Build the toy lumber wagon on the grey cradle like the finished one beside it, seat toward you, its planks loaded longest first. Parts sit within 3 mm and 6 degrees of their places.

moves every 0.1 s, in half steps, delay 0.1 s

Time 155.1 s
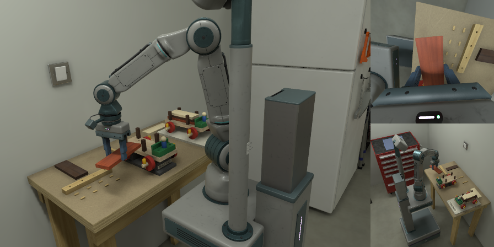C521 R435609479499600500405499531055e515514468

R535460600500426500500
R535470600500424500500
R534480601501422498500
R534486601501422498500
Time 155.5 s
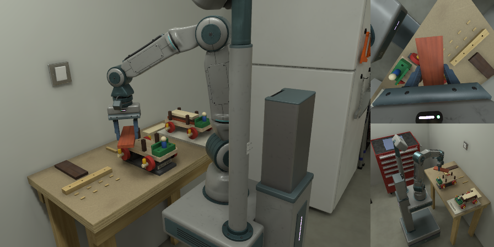C521 R443602499499600500402499478055e520513472

R535496600500422500500
R535506597500426500500
R528520583501438498500
R521528564503452500500
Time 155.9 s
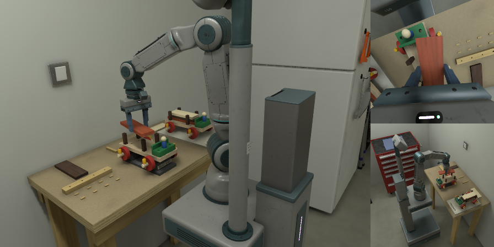C521 R450603519500600499425499434055e518513473

R513532537502470501500
R505530515500486500500
R500520503
hold
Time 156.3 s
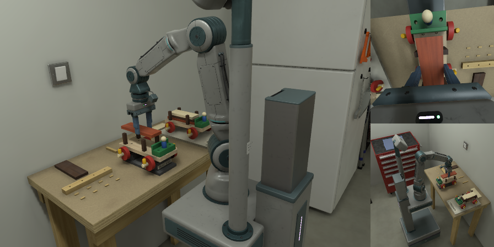C521 R451609524500600500435500424055e514514474

hold
hold
R500506500502500501500
R501512498
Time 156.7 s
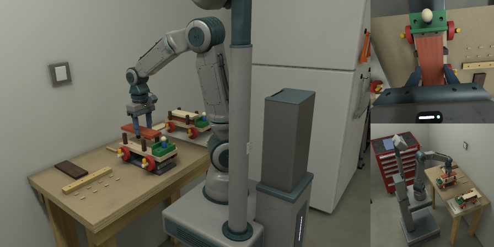C521 R451610524500600500435500424055e514514474

R501524498
R500532500
R500540500e471506494
R500540500
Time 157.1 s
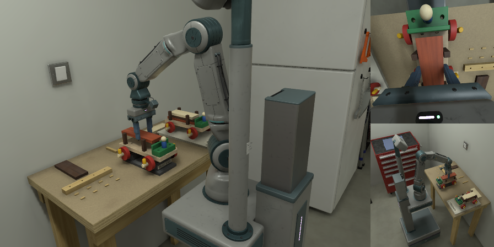C521 R451616524499600500435500424055e510515473

R500536500
R500530503
R502522501
R500514500
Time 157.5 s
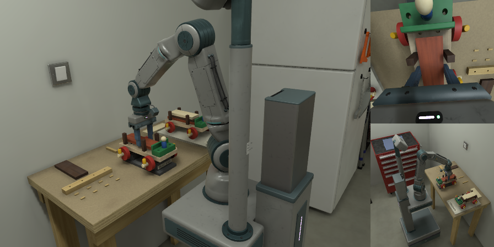C521 R451623524499600500435500424055e505516473

hold
R500502500
R500500500
hold
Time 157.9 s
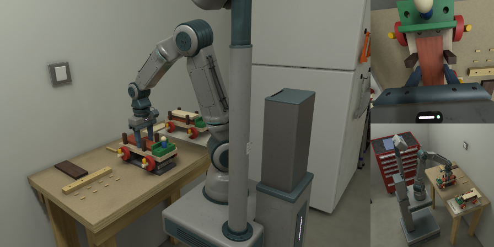C521 R451623524500600500435500424055e504516473

R500500500500500500517
hold
hold
hold
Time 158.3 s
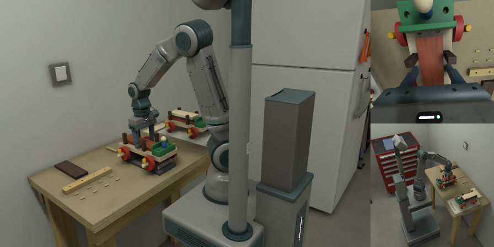C521 R451623524500600500435500424072e504516473

R500498500
R497486500
R493470499
R477448496
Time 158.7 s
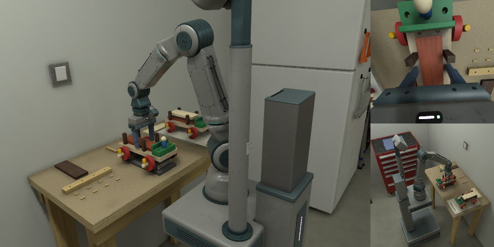C521 R451621524500600500435500424072e506516473

R454432492
R425436488
R405454484
R389474481
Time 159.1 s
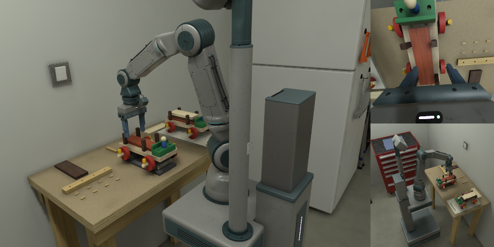C521 R437608522500600500435500424072e502517472

R385488480
R387502481
R388512479
R389522481
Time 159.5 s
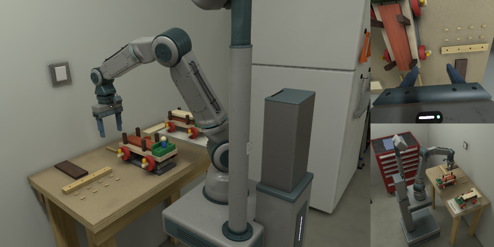C521 R414608518500600500435500424072e484524470

R389532481e410556494
R394542482e412562495
R397550482e416566499
R405560484
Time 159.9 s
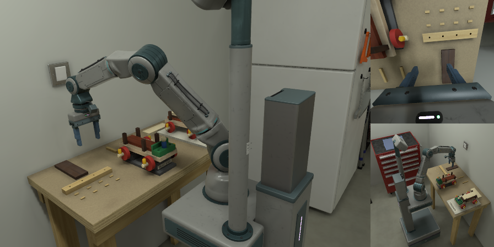C521 R392616514500600500435500424072e465537469

R414570486
R430578489
R450580494
R473566498
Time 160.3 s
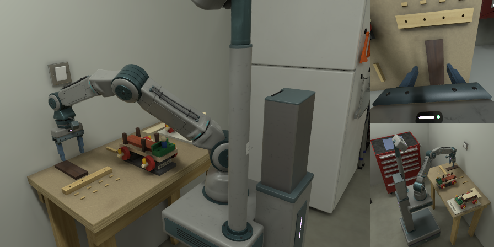C521 R377631511500600500435500424072e452550471

R490544499
R497520500
hold
R500500500
